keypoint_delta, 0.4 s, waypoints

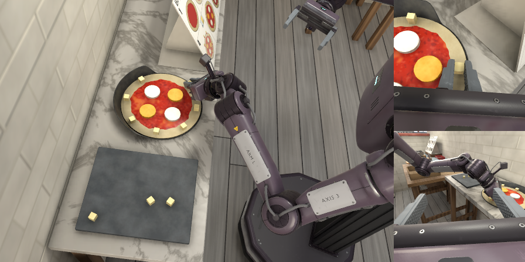R 385 691 785, -58 7 -81, -82 -10 57, 110. L 60 864 717, -49 65 59, 77 1 63, 15. Base. Camera 905, 8 85 53, 100 -9 0

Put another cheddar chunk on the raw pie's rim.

R500500500 L501515501509500509490500494 B500500500
